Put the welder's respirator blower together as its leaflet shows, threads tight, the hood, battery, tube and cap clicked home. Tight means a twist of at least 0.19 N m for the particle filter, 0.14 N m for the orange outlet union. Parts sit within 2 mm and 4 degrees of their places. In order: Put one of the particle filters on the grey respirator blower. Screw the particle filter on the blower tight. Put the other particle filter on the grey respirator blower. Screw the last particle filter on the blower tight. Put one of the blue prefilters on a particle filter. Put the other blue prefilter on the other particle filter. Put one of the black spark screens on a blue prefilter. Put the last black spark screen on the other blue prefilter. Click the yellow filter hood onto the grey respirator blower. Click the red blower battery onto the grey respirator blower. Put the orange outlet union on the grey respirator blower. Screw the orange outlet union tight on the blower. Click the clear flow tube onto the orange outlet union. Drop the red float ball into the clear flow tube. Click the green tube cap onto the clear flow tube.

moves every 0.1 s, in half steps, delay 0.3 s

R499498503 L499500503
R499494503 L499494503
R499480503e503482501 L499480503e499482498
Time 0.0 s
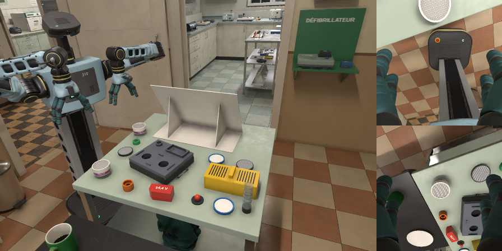C528 R380595469500600500566500575112t519434631i519566631m481566631r481434631e305552460 L411609542500600500434500425112t519566631i519434631m481434631r481566631e449566608

R498460501e503464501 L498460501e499464498
R498444501e503450501 L498444501e499450498
R497440503e503448501 L498440501e499446498
R499444503e503450501 L499444503e499448498
R499450503e502452499 L499450503e500452500
R498462501e501454497 L499462503e502456499
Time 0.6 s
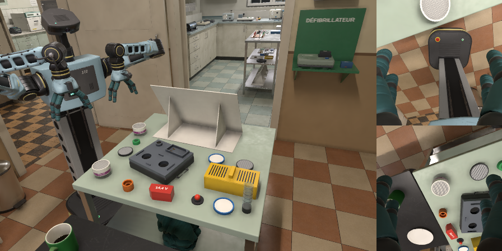C528 R380590469500600500566500575112t519434631i519566631m481566631r481434631e305548461 L411604542500600500434500425112t519566631i519434631m481434631r481566631e449561608

hold
L498492501
R499498503
hold
hold
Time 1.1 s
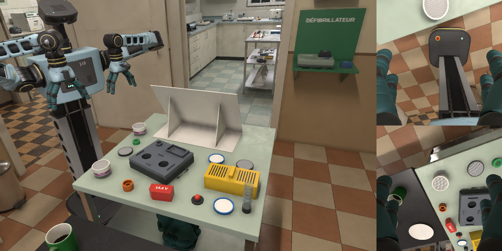C528 R380580469500600500566500575112t519434631i519566631m481566631r481434631e305538461 L411594542500600500434500425112t519566631i519434631m481434631r481566631e449551608

hold
R505518496t500509500i500491500m500491500r500509500
R514540487t500512500i500488500m500488500r500512500
R529576476t500511500i500489500m500489500r500511500
R540602467t500511499i500490499m500490499r500510499e536530487
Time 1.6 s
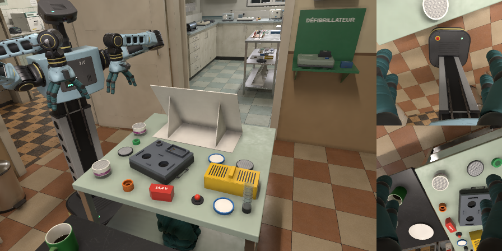C528 R381580469500600500566500575112t519435631i519565631m481565631r481435631e305538460 L411594542500600500434500425112t519566631i519434631m481434631r481566631e449551608

R549624461t500502500i500496500m500496500r500504500e544536485
R551634458t500515500i500477500m500477500r500523500e551542487
R553638457t500504500i500495500m500495500r500505500e556548489
R553638455t500514499i500480499m500480499r500520499e560554492
R551634456t500496500i500506499m500506499r500494499e563558494
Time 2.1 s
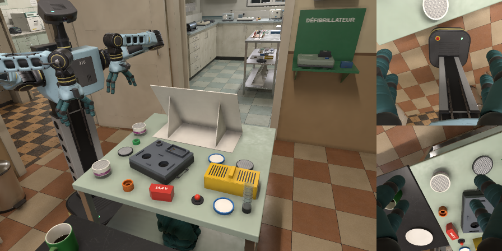C528 R388598463499600501566500575084t519450631i519550631m481550631r481450631e311542458 L411594542500600500434500425112t519566631i519434631m481434631r481566631e449551608

R548626460t500495500e561554500
R538604468
R529578476
R516544487
hold
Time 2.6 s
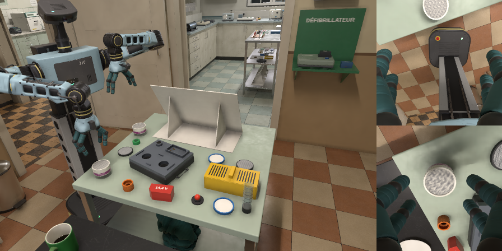C528 R400628453499600501566500575074t519455631i519544631m481544631r481456631e326555457 L411594542500600500434500425112t519566631i519434631m481434631r481566631e449551608

hold
R498500501
hold
hold
hold
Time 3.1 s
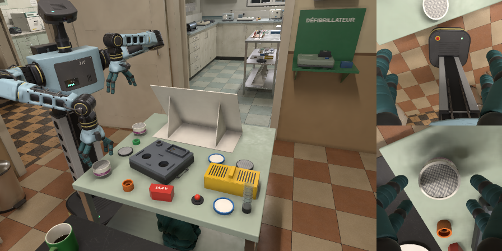C528 R402634451500600500566500575076t519454631i519546631m481546631r481454631e328558457 L411594542500600500434500425112t519566631i519434631m481434631r481566631e449551608

hold
R497498503
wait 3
R500512500
R500528500
R500542500
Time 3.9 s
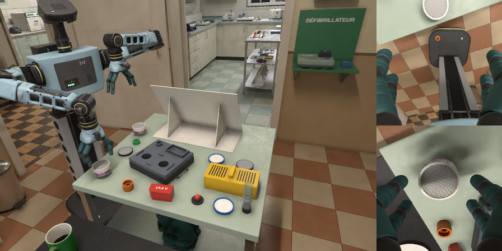C528 R402634451500600500566500575076t519454631i519546631m481546631r481454631e328558457 L411594542500600500434500425112t519566631i519434631m481434631r481566631e449551608

R500548500
R498544501
R498536501
R498522501
hold
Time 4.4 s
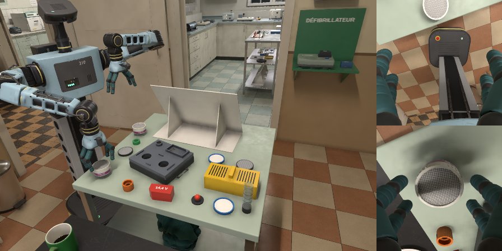C528 R402641451500600500566500575076t519454631i519546631m481546631r481454631e329561457 L411594542500600500434500425112t519566631i519434631m481434631r481566631e449551608

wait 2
R499498503
hold
Rt500511500i500488500m500488500r500512500
R498500501
Rt500511500i500488500m500488500r500512500
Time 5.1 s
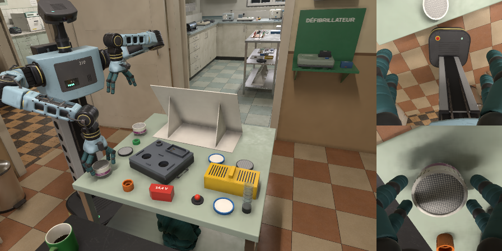C528 R402645451500600500566500575076t519454631i519546631m481546631r481454631e330563457 L411594542500600500434500425112t519566631i519434631m481434631r481566631e449551608

Rt500504500
R495490504500498500500t500516497i500474495m500475495r500525495
R491472508t500529491i500456483m500456483r500543483
R478446520500492500500t500535487i500449475m500449475r500551475e474468496
R459422535500488500500e456452493
R440406552500480500500t499532488r500549476
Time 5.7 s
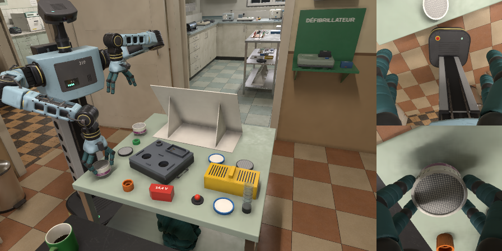C528 R402644451500600500566500576054t519465631i519535631m481535631r481465631e329563457 L411594542500600500434500425112t519566631i519434631m481434631r481566631e449551608

R426400565500476500500
R418398573501474502500t499531489
R417400575501474502500
R415400576501472502500e422464506
R415400576501472502500e428468510
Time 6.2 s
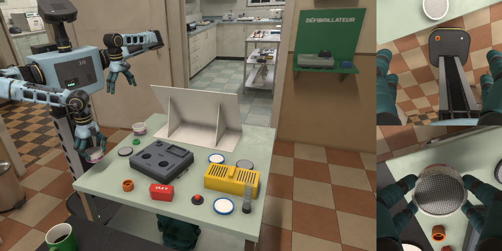C528 R392628460501600499557500582051t520467630i519535631m481535631r481466631e315553455 L411594542500600500434500425112t519566631i519434631m481434631r481566631e449551608

R417402575502472504500e433472512
R420406572502474504500e438478512
R429420562502478504500
R445436548502482504500
R464458533502488504500
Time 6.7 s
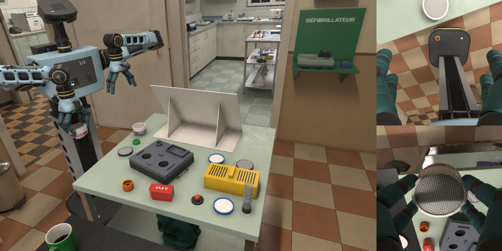C528 R375607475501600499540500592051t520467630i519535631m481535631r481466631e299547457 L411594542500600500434500425112t519566631i519434631m481434631r481566631e449551608

R480478520
hold
R497496503
hold
hold
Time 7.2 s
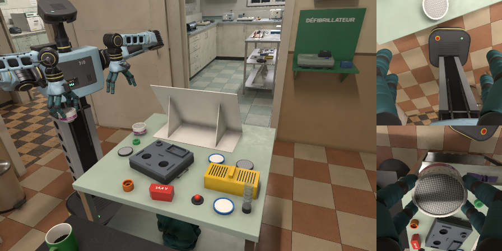C528 R366597483501600499530500595051t520467630i519535631m481535631r481466631e294545458 L411594542500600500434500425112t519566631i519434631m481434631r481566631e449551608

hold
B500498504
B499494511
Rt498531490i501450475m501450475r501550476 B499489519
Ri501450475m501450475r501550476 B498484527
Ri501450475m501450475r501550476 B498480535
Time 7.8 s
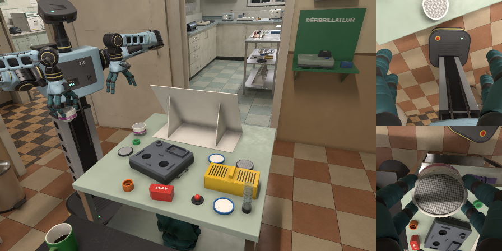C528 R366597483500600500530500595051t520467630i519535631m481535631r481466631e294545458 L411594542500600500434500425112t519566631i519434631m481434631r481566631e448551608

R496500500i501450475m501450475r501549476 B498476542
Ri501450475m501450475r501549476 B498472549
Ri501450475m501450475r501549476 B497469556
Ri502450475m502450475r502549476 B497465562
Ri502450475m502450475r502549476 B497462567
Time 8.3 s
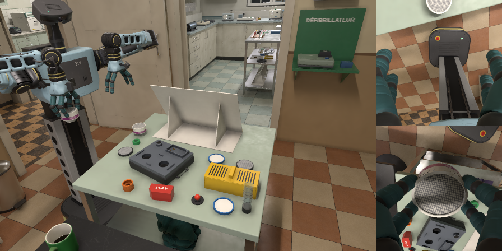C528 R370597481500600500519500598051t520467630i519535631m481535631r481466631e301545448 L408594545500600500443500418112t519566631i519434631m481434631r481566631e438551614

Ri502450475m502450475r502549476 B497459571
Ri502450475m502450475r502549476 B497457575
Ri502450475m502450475r502549476 B498455579
Ri502450475m502450475r502549476 B498453583
Ri502450475m502450475r502550476 B498452585
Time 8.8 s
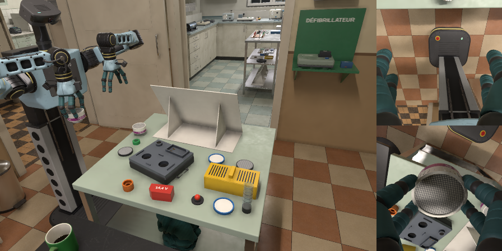C528 R378597479500600500496500600051t520467630i519535631m481535631r481466631e318545431 L400594550500600500463500407112t519566631i519434631m481434631r481566631e414551624

Ri502450475m502450475r502550476 B497451585
Ri502450475m502450475r502549476 B497451585
Ri502450475m502450475r502549476 B497452585
Ri502450475m502450475r502549476 B498452584
Ri502450475m502450475r502550476 B498453583
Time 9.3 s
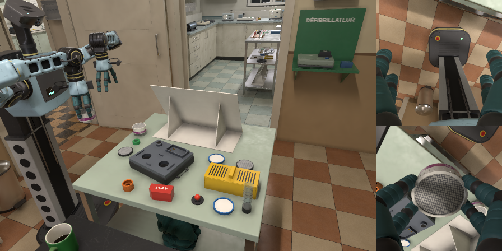C528 R391597478500600500464500593051t520467630i519535631m481535631r481466631e353545412 L388594553499600500496500400112t519566631i519434631m481434631r481566631e373551627

Ri502450475m502450475r502550476 B497455580
Ri502450475m502450475r502549476 B497457576
Ri502450475m502450475r502549476 B497459572
Ri502450475m502450475r502549476 B498461568
Ri502450475m502450475r502549476 B497465562
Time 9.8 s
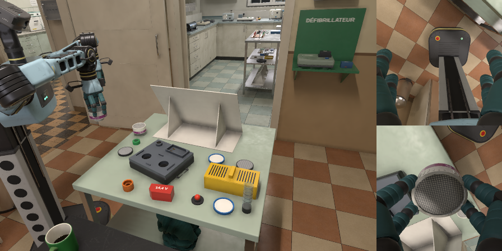C528 R402597481500600500437500578051t520467630i519535631m481535631r481466631e385545408 L377594552499600500526500403112t519566631i519434631m481434631r481566631e341551618

Ri502450475m502450475r502550476 B497468556
Ri502450475m502450475r502550476 B498472549
Ri502450475m502450475r502549476 B498476543
Ri502450475m502450475r502549476 B498480535
Ri502450475m503450475r503549476 B498484528
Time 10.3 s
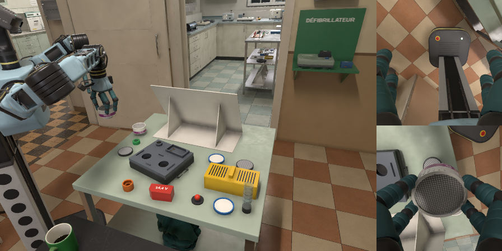C528 R409597486500600500421500561051t520467630i519535631m481535631r481466631e409545410 L369594549499600500548500412112t519566631i519434631m481434631r481566631e319551606

Ri503450475m503450475r503550476 B499489520
Ri503450475m503450475r503549476 B499493512
Ri503450475m503450475r503549476
Ri503450475m503450475r503549476
Ri503450475m503450475r503549476
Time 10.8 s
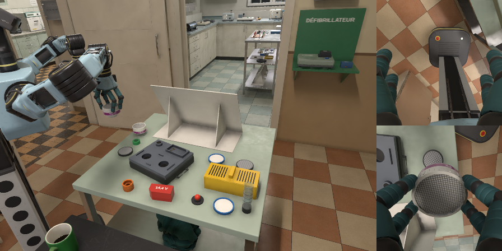C528 R412597489500600500415500553051t520467630i519535631m481535631r481466631e418545413 L365594547499600500557500418112t519566631i519434631m481434631r481566631e311551600

Ri503450475m503450475r503549476
Ri503450475m503450475r503549476
Ri503450475m503450475r503549476
Ri503450475m503450475r503549476
Ri503450475m503450475r503549476
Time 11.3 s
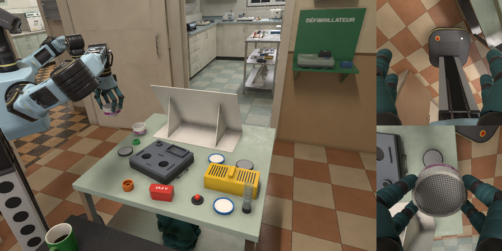C528 R412597489500600500415500552051t520467630i519534631m481535631r481466631e419545413 L365594547500600500557500418112t519566631i519434631m481434631r481566631e311551599

Ri503450475m503450475r503549476
Ri503450474m503450474r503549475
Ri503450474m503450474r503549475
Ri503450475m503450475r503550476
Ri503450475m503450475r503549476
R501502497500496500500i503450475m503450475r503549476
R512512488500484500500i503450475m503450475r503550476
R528524475500468500500i503450475m503450475r503550476
R551542456500446500500i503450475m503450475r503549476
R568558442500428500500i503450475m503450475r503549476
R582570432500414500500i503450475m503450475r503549476
R587576425499406498500i504450475m504450475r504550476
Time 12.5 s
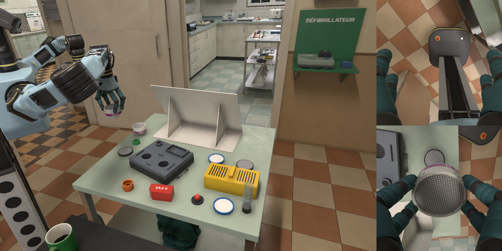C528 R415599487500600500410500543051t520467630i519534631m481535631r481466631e418549409 L365594547500600500557500418112t519566631i519434631m481434631r481566631e311551599

R591578423499404498500i504450475m504450475r504550476
R589578424499404498500i504450475m504450475r504549476
R586574428499408498500i504450475m504450475r504549476
R578568433499416498500i504450475m504450475r504549476
R562554447500432496500t498531491i504450475m504450475r504550476
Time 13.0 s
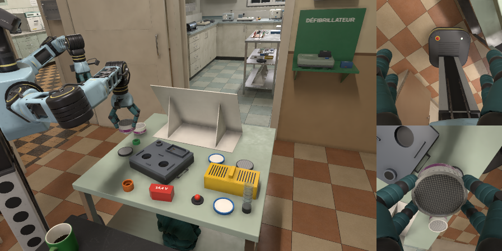C528 R432614473499600500402499482051t520467630i519534631m481535631r481466631e414563397 L365594547500600500557500418112t519566631i519434631m481434631r481566631e311551599

R542536462500452496500i504450474m504450474r504550475
R524520479500472496500i504450474m504450474r504549475
R509506490499488498500t498531490i504450474m504450474r504549475
Ri504451475m504450475r504550476
R498498501i504451475m504450475r504550476
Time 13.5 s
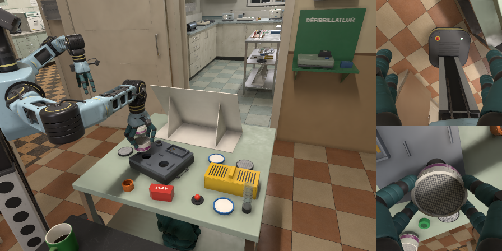C528 R446626461499600500423499436051t519467630i519534631m481535631r481466631e411568393 L365594547499600500557500418112t519566631i519434631m481434631r481566631e311551599

Ri504451475m504450475r504550476
Ri504451475m504450475r504550476
R498506501i504451475m504450475r504550476
R498514501502500499500i504451475m504450475r504550476
R499524503i504451475m504450475r504550476
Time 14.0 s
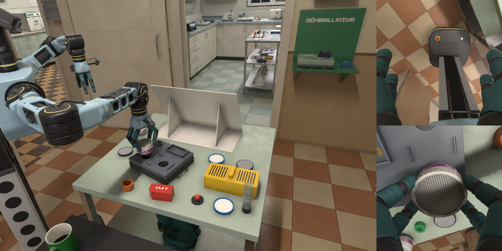C528 R447627460500600500425500434051t519467630i519534631m481535631r481466631e411568393 L365594547499600500557500418112t519566631i519434631m481434631r481566631e311551599

R499530503i504451475m504450475r504550476e502498506
R499528503i504451475m504450475r504550476e504494505
R498524501i504451475m504450475r504550476
R498516501i504451475m504450475r504550476
Ri504451475m504450474r504550475
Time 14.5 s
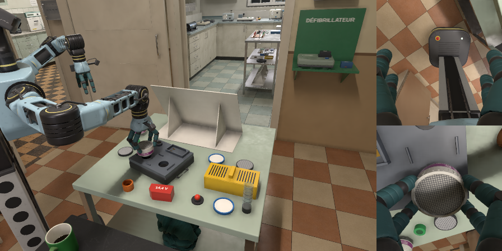C528 R447631461500600500425500434051t519467630i519534631m481535631r481466631e412568393 L365594547499600500557500418112t519566631i519434631m481434631r481566631e311551599

Ri504451475m504450475r504549476
Ri504451475m504450474r504550475
Ri504451475m504450475r504550476
Ri504451475m504450475r504549476
R498504501500506500500i504451475m504450475r504549476
